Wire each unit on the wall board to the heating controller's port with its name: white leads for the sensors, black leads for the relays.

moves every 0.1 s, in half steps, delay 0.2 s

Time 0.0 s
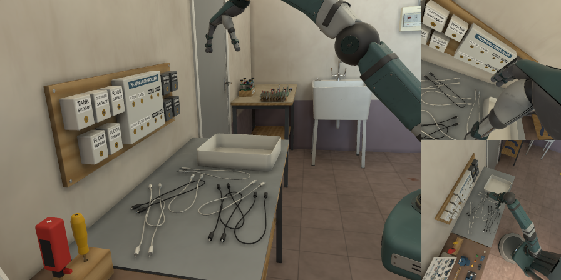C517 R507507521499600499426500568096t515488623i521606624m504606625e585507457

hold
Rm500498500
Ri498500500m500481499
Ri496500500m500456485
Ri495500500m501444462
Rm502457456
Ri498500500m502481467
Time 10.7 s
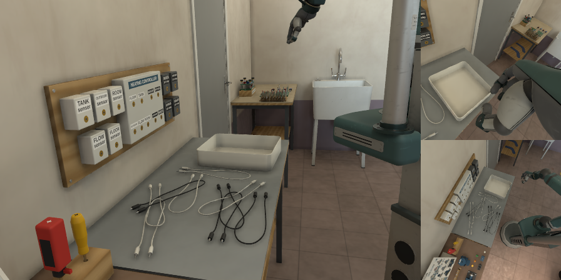C517 R570508583465593486496513599012t518528606i518566607m506544574e641447484

B539503566
B537503562
B534503556
B529502548
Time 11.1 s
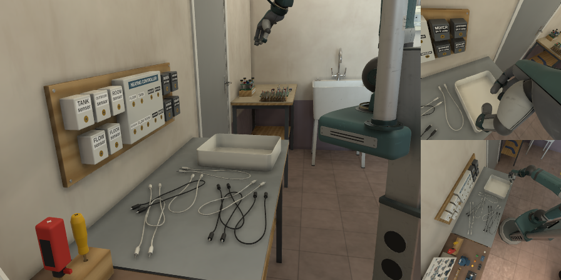C517 R541508581469593479474513596012t518528606i518566607m506544574e631447501

R500500500 B525502541
B521502536
B517501528
R501500501 B512501519
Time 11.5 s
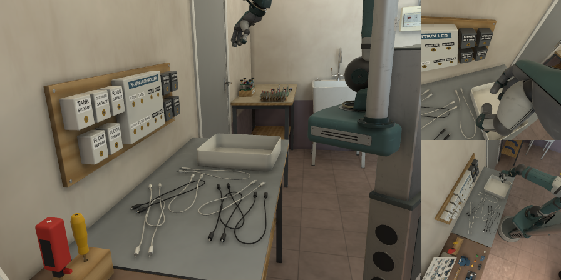C517 R520508576472593475459513590012t518528606i518566607m506544574e621447512

B507501513
hold
hold
hold
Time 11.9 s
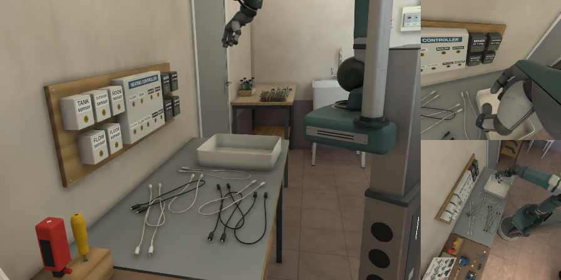C517 R515508575474593474456513589012t518528606i518566607m506544574e618447515

hold
hold
hold
hold
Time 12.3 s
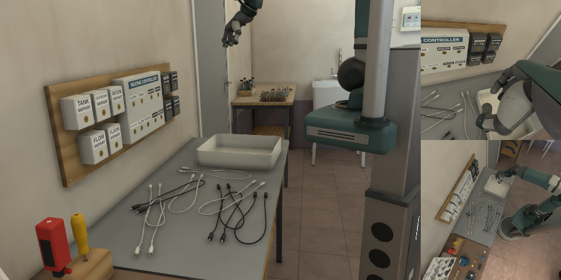C517 R515508575473593474456513589012t518528606i518566607m506544574e618447515

hold
hold
R491520490497496497500 B500500500
R480544475495490491500
R469566463494486487500
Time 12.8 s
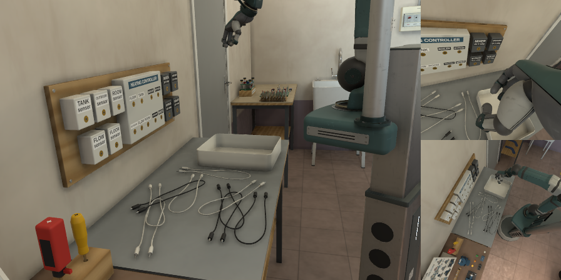C517 R515508574474593474456513589012t518528606i518566607m506544574e618447515

R461582454492484485500
R459590448492482483500
R456594446491480481500
R453598443491480481500
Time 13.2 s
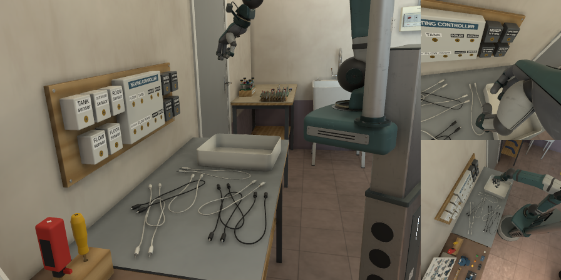C517 R510522567484593467449521584012t518528606i518566607m506544574e611447519

R453598440492482483500
R453598440494482481500
R455596441494482481500
R455598441494482481500
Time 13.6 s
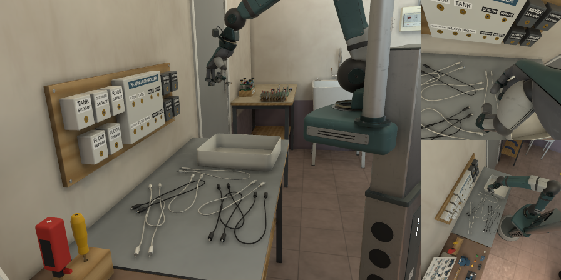C517 R500545554506592460441535573012t518528606i518566607m506544574e589451527

R455598441495482480500
R455598441495482480500
R455598441497482481500
R455600441497484481500
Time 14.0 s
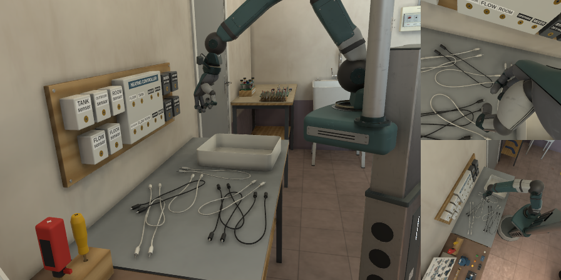C517 R491566541526587458438548562012t518528606i518566607m506544574e568461529

R456598443497484481500
R457598444497484481500
R459596446498486483500
R463584450499488484500
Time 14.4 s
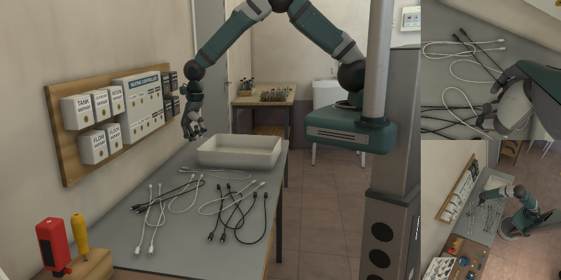C517 R483585530542582460438557554012t518528606i518566607m506544574e552473528

R469570457498490486500
R477554469499492490500
R483540478499494493500
R491522490
